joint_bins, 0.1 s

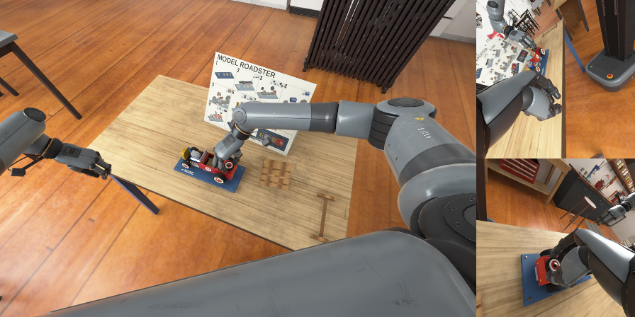R joints 54 46 -75 90 105 -53 -67, 493 -62 92, -3 0 -100, -29 96 1, 28, tips 16 21 124, 25 65 125, 6 66 125, -13 41 58. L joints 44 55 -50 54 112 -82 -105, 548 388 104, -1 0 -100, 17 98 0, 11, tips 17 -41 123, 25 -68 125, 6 -68 125, -14 -43 56. Torso joints 795. Base. Head -13 58. Camera 119 -14 735, 52 -12 -85, -22 -98 0

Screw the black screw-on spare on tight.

127 136 119 143 98 151 178 35 128 128 128 128 128 128 128 128 128 128 128 128 128 128 128 128 128 128 128 28 128 128 128 128 128 128 128 128 128 128 128 128 128 128 128 128 128 128
